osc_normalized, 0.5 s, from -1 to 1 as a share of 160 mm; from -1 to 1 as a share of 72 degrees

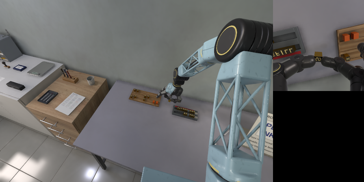R 735 136 841, 6 8 -99, 32 94 10, 10, tips 0 -18 158, 30 95 176, 0 15 160, -30 100 174. Camera 17 224 1645, 67 17 -72, 25 -97 0

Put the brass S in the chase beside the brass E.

[-0.240, -0.461, -0.055, 0.017, -0.027, -0.475, 1.00, 0.000, 0.000, 0.000, 0.000, 0.000, 0.000, 0.000, 0.000, 0.000, 0.000, 0.000, 0.000]
